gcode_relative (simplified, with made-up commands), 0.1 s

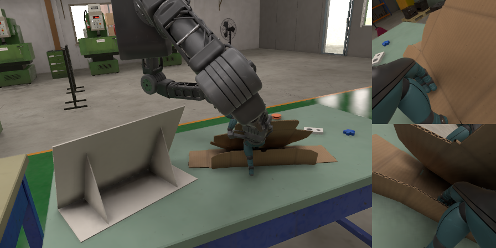R 322 -165 19, 1 -3 -100, 30 95 -3, 96, tips 15 -12 123, 21 106 124, 4 104 125, -13 107 121. L 333 -32 54, -11 -23 -97, -96 28 4, 53, tips 15 -12 125, 19 -78 125, 4 -82 125, -12 -82 122. Base. Camera -20 -1008 521, 13 93 -35, 98 -16 -7

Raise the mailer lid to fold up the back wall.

T1 M100 (middle) -0.9 2.0 -0.3
T2 G91 G1 X0.9 Y4.9 Z6.3 A-1.2 B0.4 C0.0 S61.7
T2 M100 (index) 1.2 0.1 0.4
